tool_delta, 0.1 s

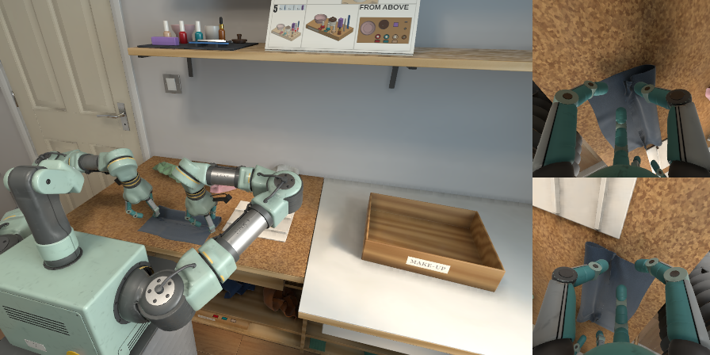R -197 613 809, 8 95 29, -46 29 -84, 44, tips 0 -30 147, 26 15 147, -26 15 147. L -420 613 877, 8 95 29, 1 -29 96, 44, tips 0 30 146, 26 -15 146, -26 -15 146. Base. Camera 666, 0 47 88, 100 -1 0

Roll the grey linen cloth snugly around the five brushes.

R502513490488503502501t500500500i500500500m500500500 L506492491512503498501t500500500i501500500m500500500 B500500500
